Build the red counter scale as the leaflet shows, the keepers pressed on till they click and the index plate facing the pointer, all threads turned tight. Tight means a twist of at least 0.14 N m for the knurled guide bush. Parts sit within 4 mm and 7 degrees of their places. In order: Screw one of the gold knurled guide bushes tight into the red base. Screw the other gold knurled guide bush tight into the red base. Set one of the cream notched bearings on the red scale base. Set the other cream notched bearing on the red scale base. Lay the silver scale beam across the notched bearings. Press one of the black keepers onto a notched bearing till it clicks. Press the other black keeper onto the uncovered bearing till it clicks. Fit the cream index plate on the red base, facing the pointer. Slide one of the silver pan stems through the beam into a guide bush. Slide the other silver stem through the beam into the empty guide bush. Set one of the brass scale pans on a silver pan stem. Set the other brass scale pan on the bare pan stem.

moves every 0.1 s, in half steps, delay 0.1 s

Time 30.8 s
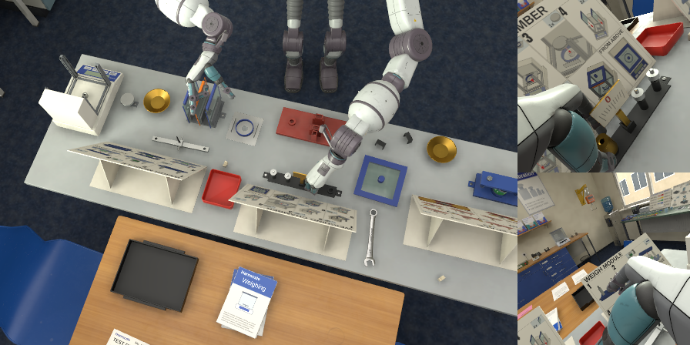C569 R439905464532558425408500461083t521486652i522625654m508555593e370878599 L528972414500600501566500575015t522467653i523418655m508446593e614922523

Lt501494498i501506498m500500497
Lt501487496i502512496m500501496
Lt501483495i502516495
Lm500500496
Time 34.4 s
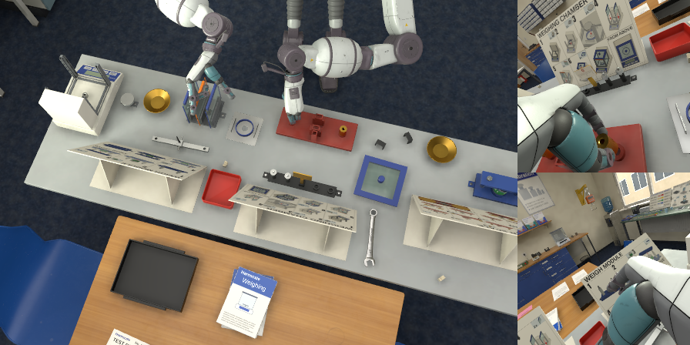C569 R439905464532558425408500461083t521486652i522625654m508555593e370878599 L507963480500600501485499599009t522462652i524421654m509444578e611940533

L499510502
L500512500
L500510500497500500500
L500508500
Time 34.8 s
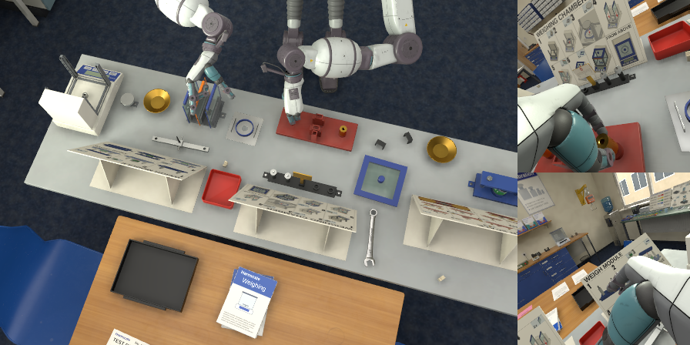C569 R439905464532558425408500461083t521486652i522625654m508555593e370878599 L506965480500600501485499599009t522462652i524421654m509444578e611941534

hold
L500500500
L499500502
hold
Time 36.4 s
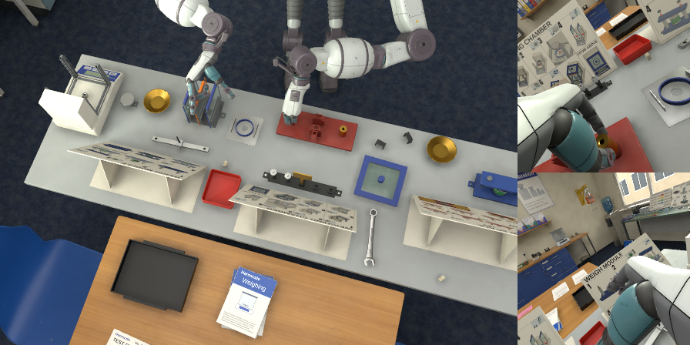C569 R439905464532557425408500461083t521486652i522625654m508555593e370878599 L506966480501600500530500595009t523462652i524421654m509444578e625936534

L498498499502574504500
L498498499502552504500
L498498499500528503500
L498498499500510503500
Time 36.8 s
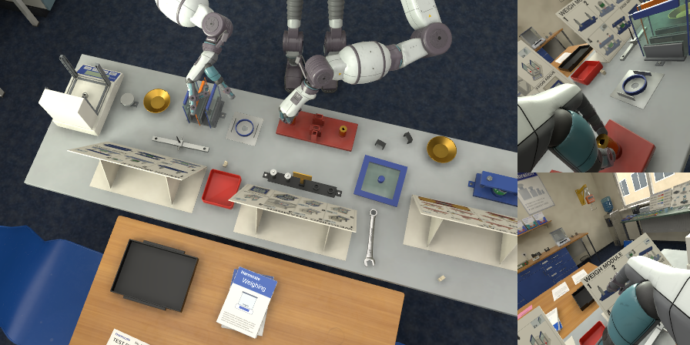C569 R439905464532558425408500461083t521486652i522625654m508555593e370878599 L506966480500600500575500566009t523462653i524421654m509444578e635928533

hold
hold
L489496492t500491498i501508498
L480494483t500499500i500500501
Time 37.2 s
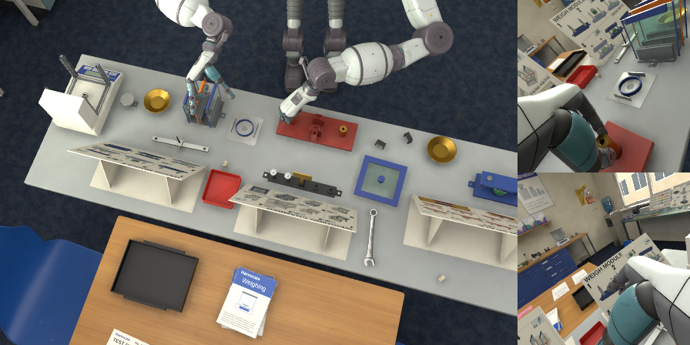C569 R439905464532558425408500461083t521486652i522625654m508555593e370878599 L506966480499600500578501562009t524463653i524422654m509444578e636928533

L484496474t500498499i500498500e483488486
L493498468t500495499i499495501
L493500465i499497500
L483500468t500488498i500497500
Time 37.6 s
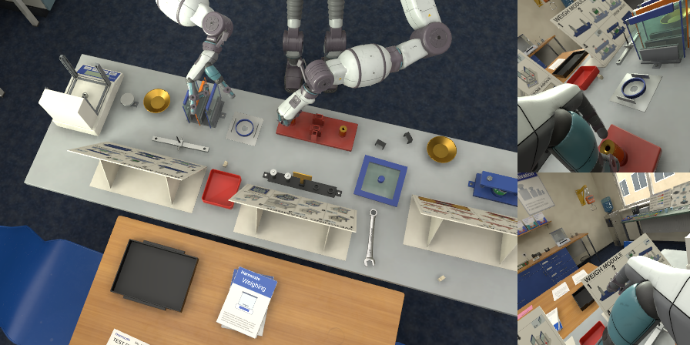C569 R439904465532557424408500461083t521486652i522625654m508555593e370878599 L505966476499600500578500562023t524477654i524422654m509444578e633926531

L471500479t503485498i500498500
L466500493t505486497
L464500509t508488498
L472500519t506495499
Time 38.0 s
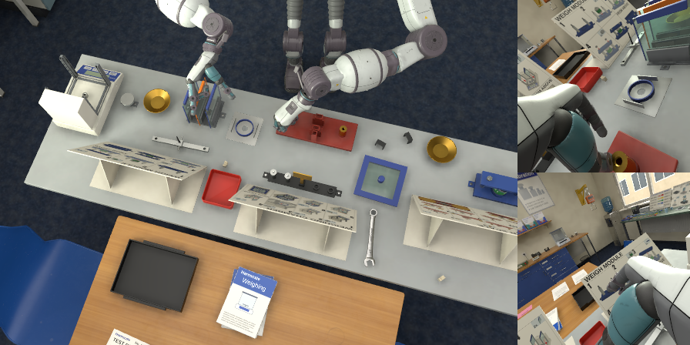C569 R439905464532558425408500462083t521486652i522625654m508555593e370878599 L501966471499600500578501562014t519466652i523419654m509444578e628926529

L483502527t505500500
L495502528t501503501m500501502
L507502527t498506501i500498500m500501507
L515502523t496506501i499498500m500502509
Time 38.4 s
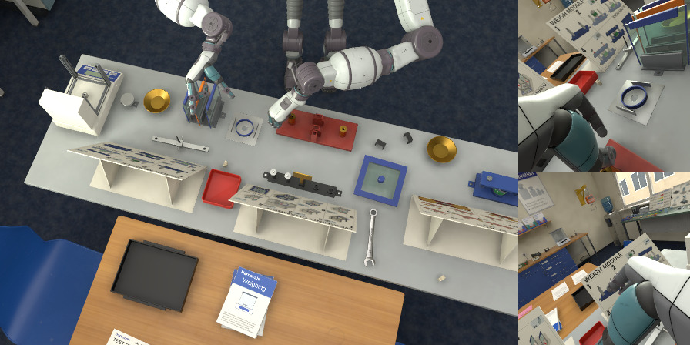C569 R439905465532558425408500461083t521486652i522625654m508555593e370878599 L496966476499600500578501563009t526461652i523419654m509445579e626927529

L525502513t495507501m500501508
L530502502t495508502m500500503
L533502489t494508502m500499502
L529502476t491507501m500499502
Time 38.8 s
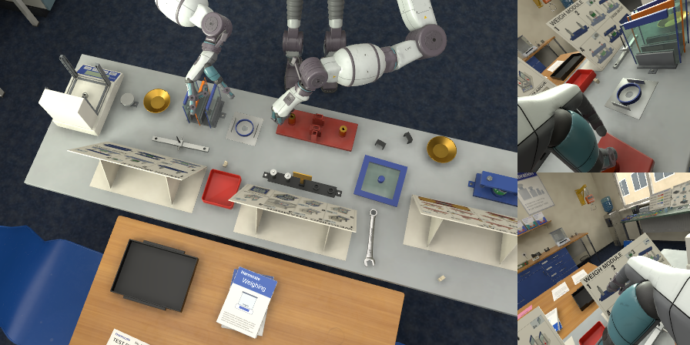C569 R439905465532557425408500461083t521486652i522625654m508555593e370878599 L500966480499600500578501563012t527464652i523417654m509447588e630928531

L518502464t489504500e507486493
L506502460t488497499m500500501
L491500464t491491498
L476500475t497489498
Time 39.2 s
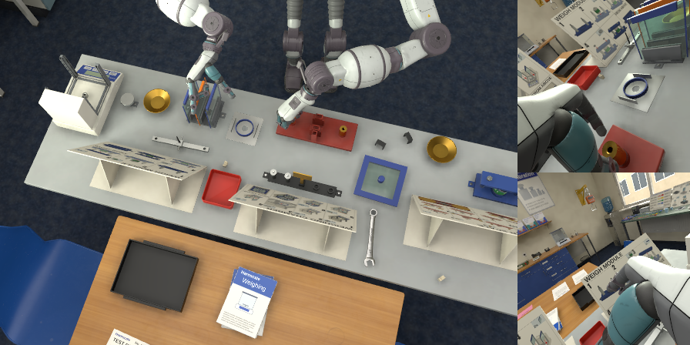C569 R440905465532558425408500461083t521486652i522625654m508555593e370879599 L505966475499600500578501563026t519478654i523417654m509446589e633926531

L470500491t501491499
L469500502t504493500
L474500513t507495500
L477500525t508497500
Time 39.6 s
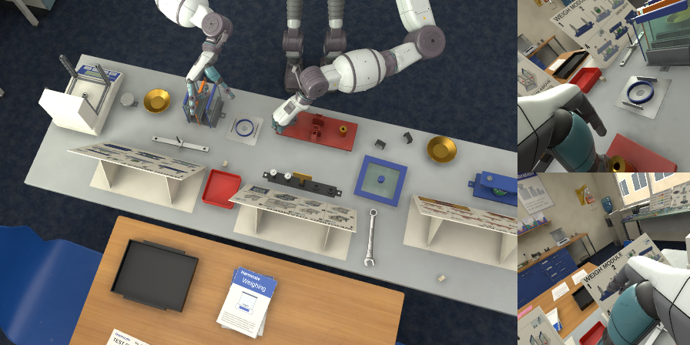C569 R439905464532558425408500461083t521486652i522625654m508555593e370879599 L499966471499600500578500562015t513467652i523417654m509446589e627926529

L490502532t509501501
L503502534t508504502
L517504527t506506502
L527504517t503508502
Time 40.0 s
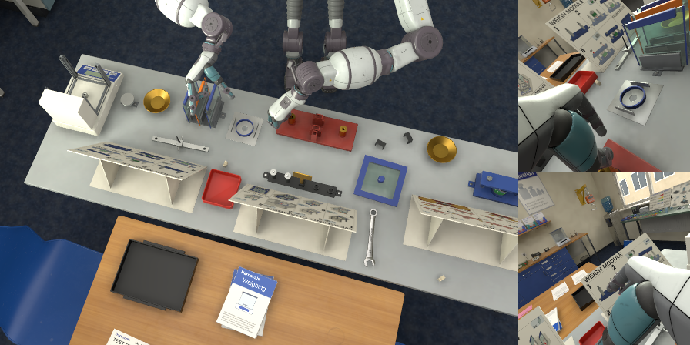C569 R439905464532558425408500461083t521486652i522625654m508555593e370879599 L496966477499600500578501562008t522460652i523417654m509446589e626928529

L531502505t500508501
L531502490t497508501
L527502480t494507501e519486501
L519502470
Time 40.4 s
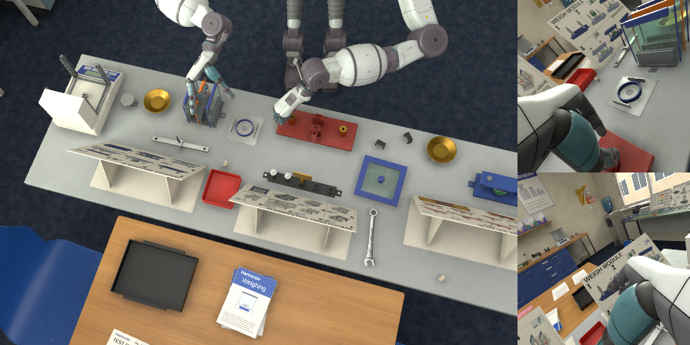C569 R439905465532557425408500461083t521486652i522625654m508555593e370879599 L502966479499600500578501563015t531467653i523417654m509446589e631928532

L509502463t490500500
L497504463t490493498
L482502470t490486498
L470500481t495483497
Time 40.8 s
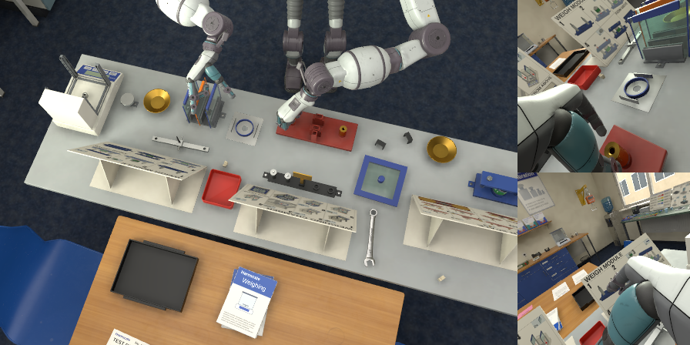C569 R440904465532558425408500461083t521486652i522625654m508555593e370878599 L504966474499600500578500563030t522482655i523417654m509446589e632926531

L464498499t500484498
L468498514t504488498
L477500525t506493499
L488502531t507498500
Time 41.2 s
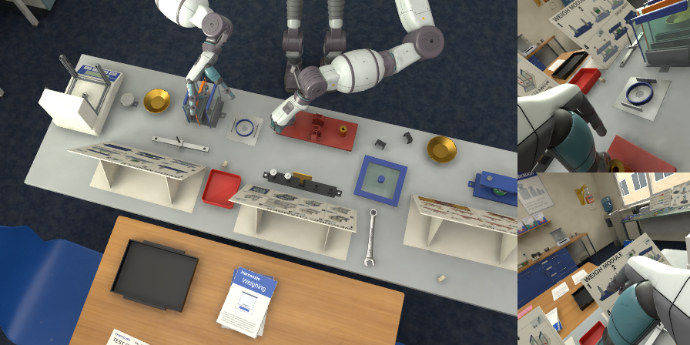C569 R439905464532558425408500461083t521486652i522625654m508555593e370878599 L498966472499600500578500562011t515462651i523417654m509446589e626926529

L502502528t506502501
L514502525t504504502
L523502516t503507502
L530500506t500509502
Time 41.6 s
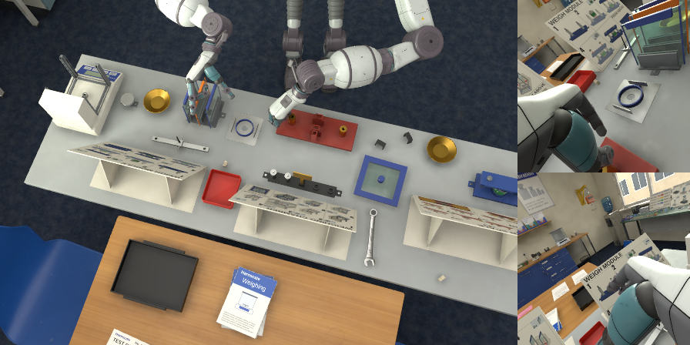C569 R439905464532558425408500461083t521486652i522625654m508555593e370878599 L497966478499600500578501563006t524458651i523417654m509446589e627928530

L532502493t497511502
L530502482t494511502e523488502
L524502470t490510502
L515502462
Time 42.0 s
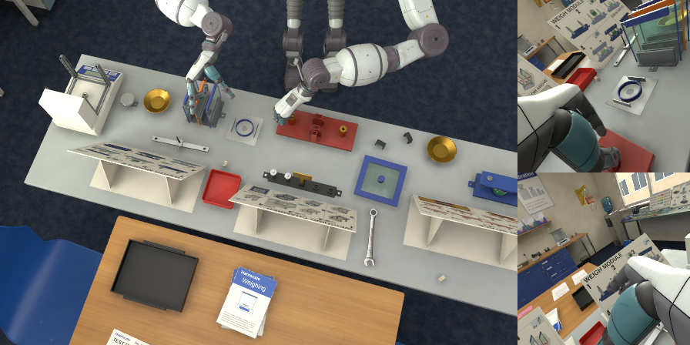C569 R439904465532557424408500461083t521486652i522625654m508555593e370878599 L502966479499600500578501563016t532468653i523417654m509446589e632928531

L499502460t488497499
L484502467t490490498
L471500482t495487498
L465498497t499487498
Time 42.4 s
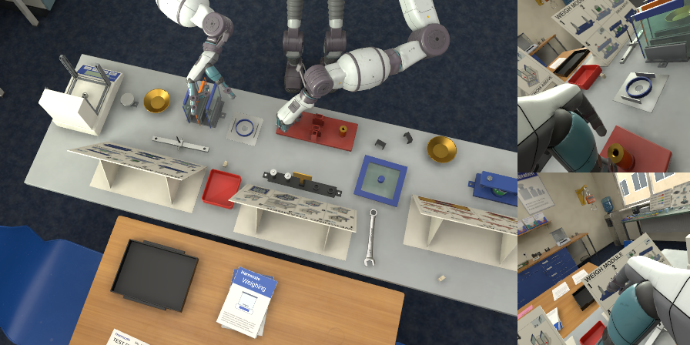C569 R440905464532558425408500461083t521486652i522625654m508555593e370878599 L503967472499600500578500563026t517478654i523417654m509446589e631926530

L469498510t504490499
L473498520t508492499
L484500530t509497500
L497502532t509501501
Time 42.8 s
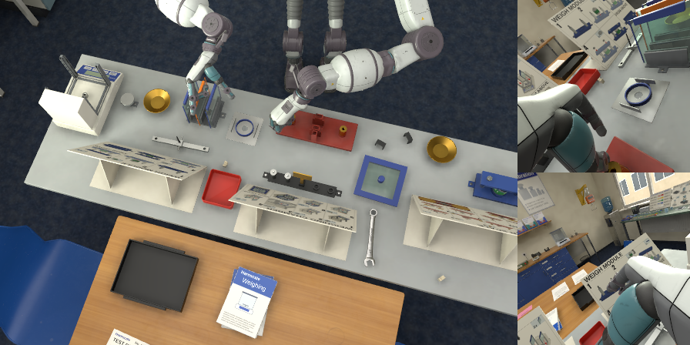C569 R439905464532558425408500461083t521486652i522625654m508555593e370878599 L497966473499600500578501562010t514462651i523417654m509446589e626927529

L512504528t507505502
L522502521t504507502
L529502508t502509502
L532502496t499510502e527490507
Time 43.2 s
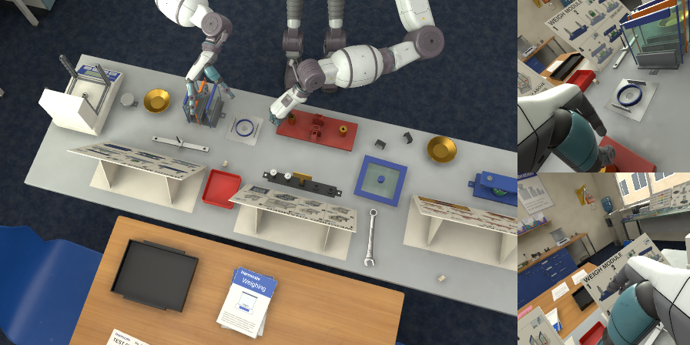C569 R439905465532557425408500461083t521486652i522625654m508555593e370878599 L498966479499600500578501562008t526460652i523417654m509446589e628928530

L529502484t496510502
L524502473t492508501
L513504465
L502502460t490497499
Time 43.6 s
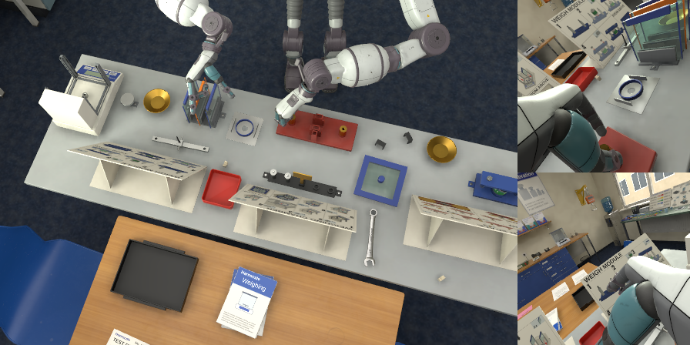C569 R439904465532557424408500461083t521486652i522625654m508555593e370878599 L503966478499600500578501563022t531474654i523417654m509446589e633927532

L487500466t489490499
L473500476t492485498
L466500493t498484498
L465498507t503487498
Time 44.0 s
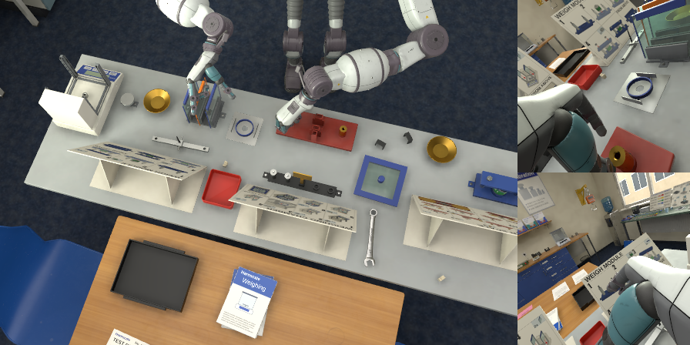C569 R440905464532558425408500461083t521486652i522625654m508555593e370878599 L502967471499600500578500563024t515475654i523417654m509446589e629926530

L473498520t507490499
L480500528t509495500
L495502531t509501501
L507502527t506504502
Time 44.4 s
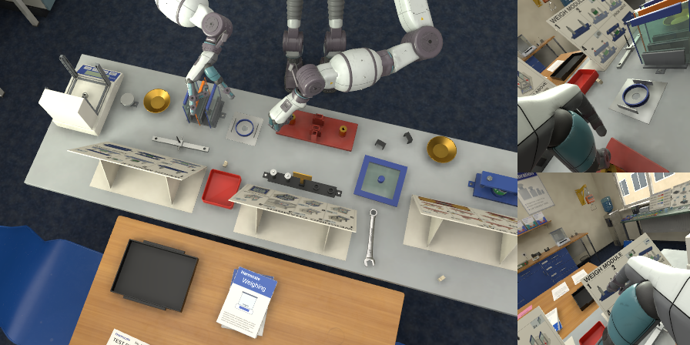C569 R439905464532558425408500461083t521486652i522625654m508555593e370878599 L496967475499600500578501562007t518459651i523417654m509446589e625927529

L519500521t504506502
L528500513t501508502e527494507
L530502499t499511502
L533502489t496511501
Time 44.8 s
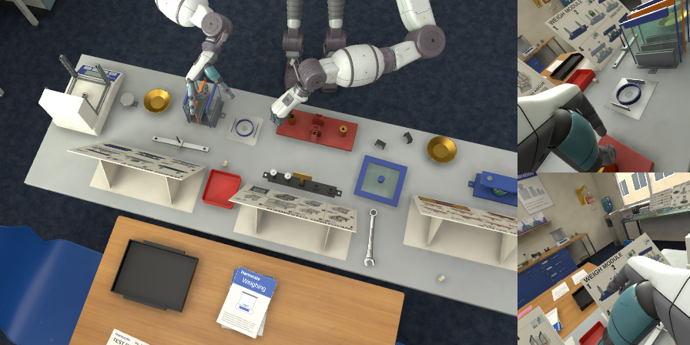C569 R439905465532557425408500461083t521486652i522625654m508555593e370878599 L499967480499600500578501563008t527460652i523417654m509446589e630928531

L535504496t492514502
L537506504t489517502
L528506503t487516502
Lt491505500
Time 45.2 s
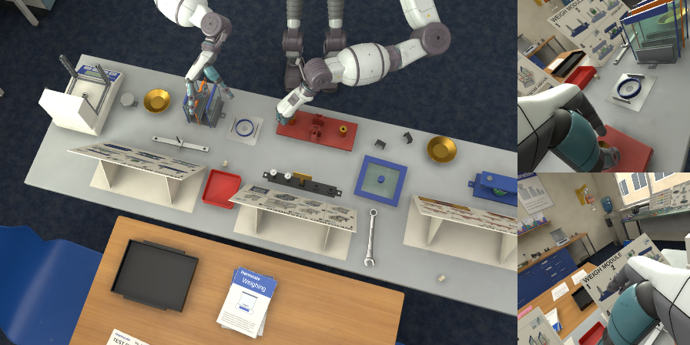C569 R439905465532557425408500461083t521486652i522625654m508555593e370878599 L505967480499600500578501563017t526469653i523417654m509446589e635928533

Lt498496500m500500502
Lt501493499i500499500
Lm500500503
Lt502497500
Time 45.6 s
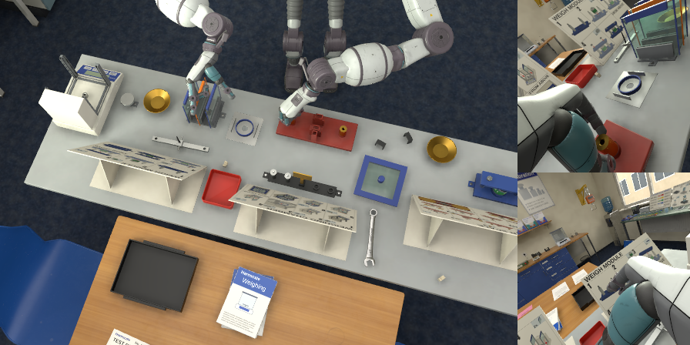C569 R439905464532558425408500461083t521486652i522625654m508555593e370878599 L506968480499600500578501563019t520471653i523417654m509446591e636928533

L503500500t501497500i500503500
Lt500494500i500506500
L501500498t500491500i501509500
Lt500496500i500504500
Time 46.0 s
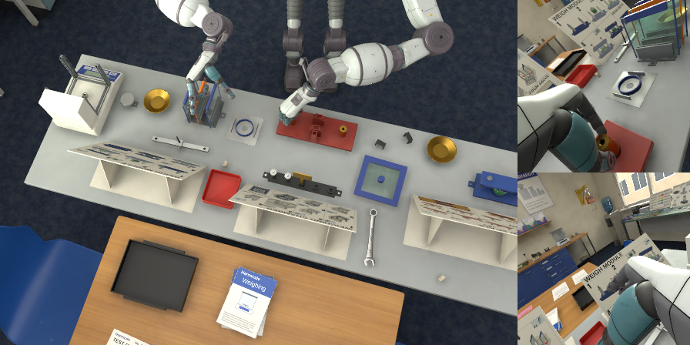C569 R439905464532558425408500461083t521486652i522625654m508555593e370878599 L506968480499600500578501563013t521466653i523418655m509446593e636928533

Li500503499
Lt501487496i502512496m500500497
Lt503477492i504522492m500501496
Lt503474491i504524491
Lt503474491i504525491m500500496
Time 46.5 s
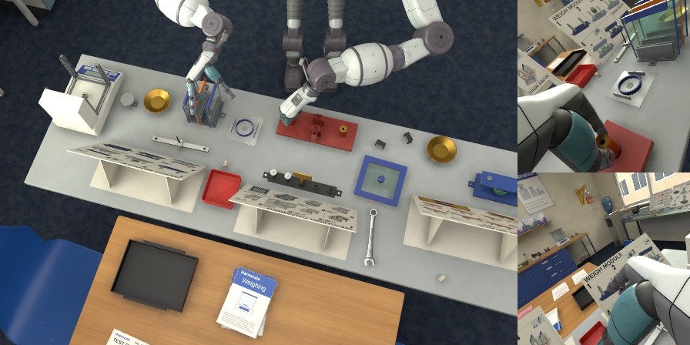C569 R439905464532558425408500461083t521486652i522625654m508555593e370878599 L506968480499600500578501563009t521463653i524422654m509446590e636928533

Lm500500496
Lm500500496
Lm500500496
hold
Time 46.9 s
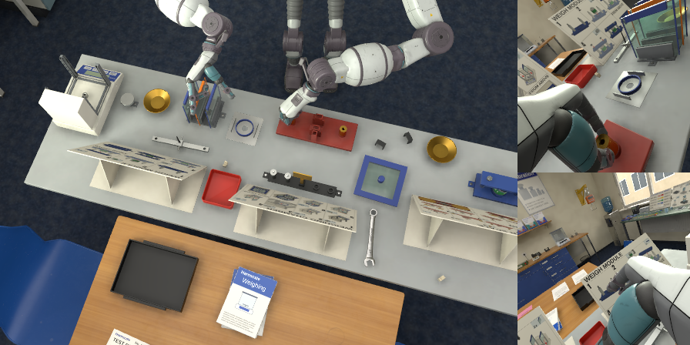C569 R439905464532558425408500461083t521486652i522625654m508555593e370878599 L506968480499600500578501562008t521463653i524423654m509446586e636928533

L500500500500504500500m500500496
L500500500500514500500
L500498500500526500500
L498498499500538500500m500499498
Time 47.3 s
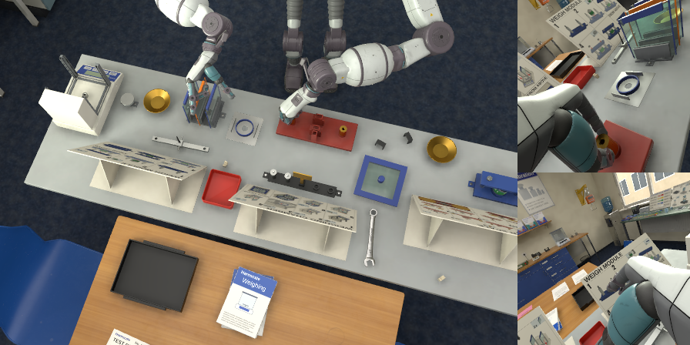C569 R439905464532558425408500461083t521486652i522625654m508555593e370878599 L506968480499600500581501559008t522463653i523422654m509446581e636927533

L497498500502544501500
L499498502502546501500
L499498502502540501500t498475491m500499499
L498498503502528501500e494486488
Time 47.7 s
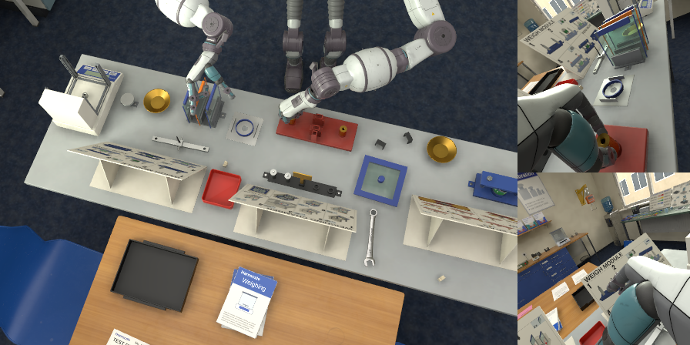C569 R439905464532558425408500461083t521486652i522625654m508555593e370878599 L507968479499600500595501532008t526462653i523422654m509445579e637923531

L499500502500498500500e502500501
L500500500t496475492
hold
hold
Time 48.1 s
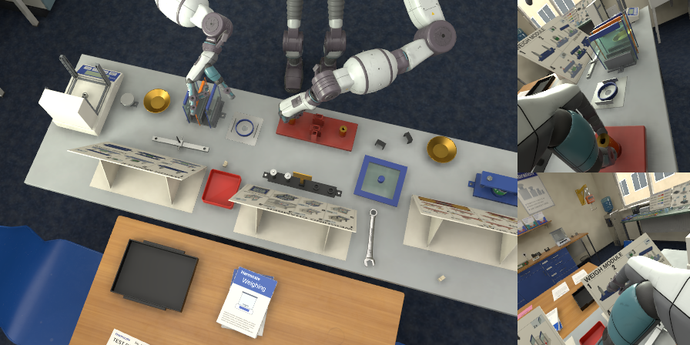C569 R439904464532557425408500461083t521486652i522625654m508555593e370878599 L507968479499600500597501526008t525462653i523422654m509445579e636923531

hold
L500500500500508500500
L500498500500516500500
L500498500500526500500t495475492
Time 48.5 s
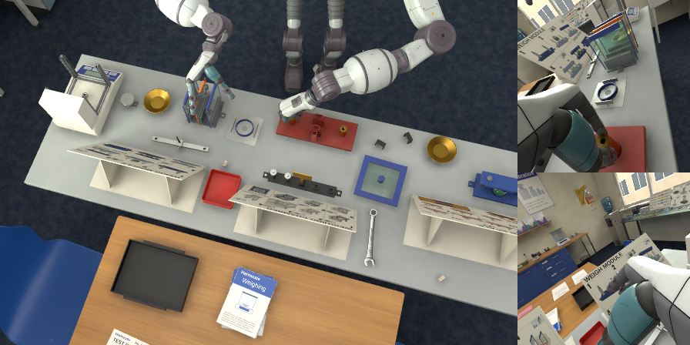C569 R439905464532558425408500461083t521486652i522625654m508555593e370878599 L507968479499600500597501524008t525462653i523422654m509445579e636922531

L499500502500534500500
L499500502500536500500
L499500502502536501500
L499500502503530500500t492476491i505527490
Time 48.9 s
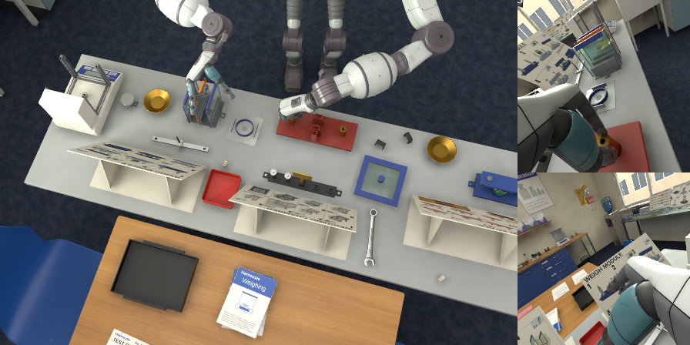C569 R439905464532558425408500461083t521486652i522625654m508555593e370878599 L507968479499600499600501503008t527462653i523422655m509445579e634921529

L500498497500522500500
L499500494500512500500
hold
hold
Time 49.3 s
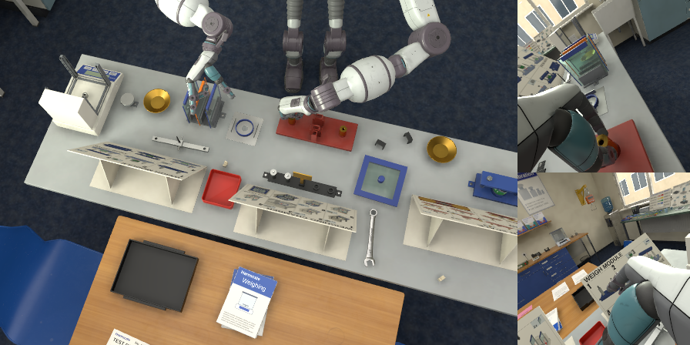C569 R439905465532558425408500461083t521486652i522625654m508555593e370878599 L506968480498600500599502486007t526462653i524423654m509445578e631921528

Lt496482494i503519493
L499502494t498494498i501507498
L499500494t500501500i500499500
L501496496
L501484496t499500500i500499500
